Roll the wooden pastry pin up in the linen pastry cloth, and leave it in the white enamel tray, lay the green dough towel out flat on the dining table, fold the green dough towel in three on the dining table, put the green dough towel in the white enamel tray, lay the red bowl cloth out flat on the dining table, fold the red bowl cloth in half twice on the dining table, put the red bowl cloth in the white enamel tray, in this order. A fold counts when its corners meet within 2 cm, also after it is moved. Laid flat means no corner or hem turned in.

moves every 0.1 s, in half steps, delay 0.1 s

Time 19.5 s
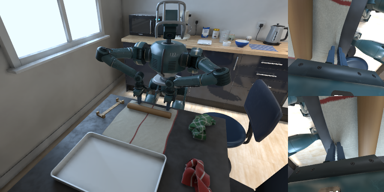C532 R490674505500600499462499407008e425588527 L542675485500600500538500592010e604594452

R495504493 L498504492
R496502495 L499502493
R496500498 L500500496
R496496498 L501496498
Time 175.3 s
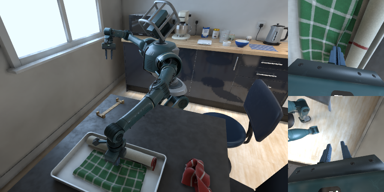C532 R423618589493599484402490482030e456584663 L466669372496600507536495593002e517599422

L511500526494500503500
L507510524495500502500
L505516516496500503500
L502516508
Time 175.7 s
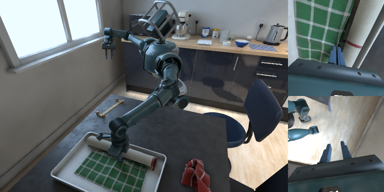C532 R423618589493599484402490482030e456584663 L468669377494600503536499593002e529595420

L503512504500500500500
L501506503
hold
hold
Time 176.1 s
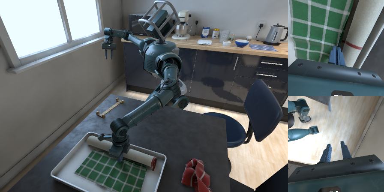C532 R423618589493599484402490482030e456584663 L469671378494600503536500593002e530596420

hold
L500502500500498500500
L497502501500494500500
L495504504500490500500
L492504507500486500500
L494504506500488500500e501508498
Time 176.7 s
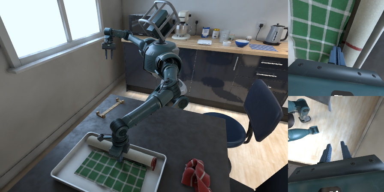C532 R423618589493599484402490482030e456584663 L468672378494600502533500594002e530596420

L496502503500492500510e501510498
L499502497
L497498496502498501507
L497490496
